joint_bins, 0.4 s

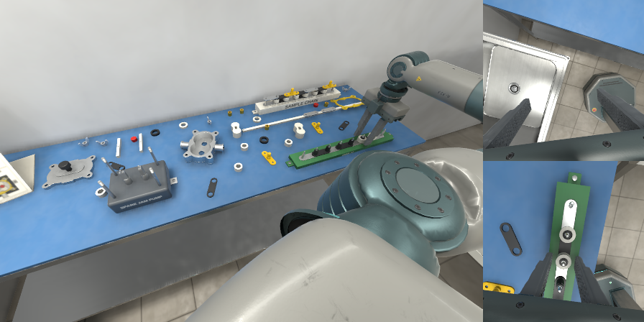R joints 96 123 -96 103 -94 89 -84, 176 -759 38, 0 0 -100, -90 43 0, 43. L joints -10 120 23 108 122 -91 27, 451 474 307, 0 0 -100, 0 -100 0, 128. Torso joints 692. Base. Head -44 49. Camera 107 -55 534, 46 -45 -76, -70 -72 0

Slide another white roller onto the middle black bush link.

125 128 140 129 132 137 129 85 128 128 128 128 128 128 128 255 128 128 128 128 128 128
